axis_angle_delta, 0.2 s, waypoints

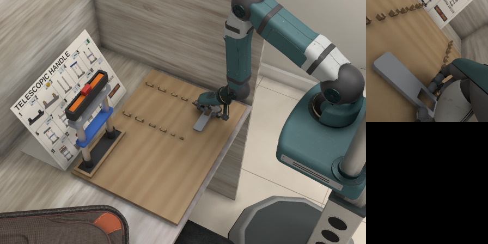R 486 -36 20, 1 -12 -99, 100 6 0, 17, tips 16 24 107, 18 68 108, 6 44 64. Base. Camera -82 989 1456, 34 -51 -79, -83 -56 1

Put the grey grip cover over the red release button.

position: 0.1 1.0 -0.1; rotation: 0.63 -0.01 -0.78 9.7; gripper: 0.2; thumb: 0.1 0.3 -0.2; index: 0.1 -0.7 -0.2; middle: 0.0 0.1 -0.1
base: 0.0 0.0 0.0
